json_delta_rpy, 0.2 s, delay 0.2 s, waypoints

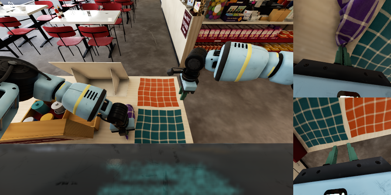R 470 -187 186, -1 1 -100, 100 -3 -1, 30. L 326 114 38, 1 0 -100, 12 -99 0, 2. Base. Head 0 52. Camera 108 0 622, 62 0 -78, 0 -100 0

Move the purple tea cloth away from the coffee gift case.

{"right": {"position": {"x": 1.1, "y": -2.0, "z": -9.0}, "rotation": {"roll": -0.5, "pitch": -0.2, "yaw": -0.3}}, "left": {"position": {"x": 1.0, "y": -0.9, "z": 4.0}, "rotation": {"roll": 0.2, "pitch": -0.3, "yaw": -0.3}, "grip": 0.27}, "base": {"forward": 0.2, "left": 0.0, "turn_left": 0.0}, "head": {"pan": -0.1, "tilt": 0.0}}
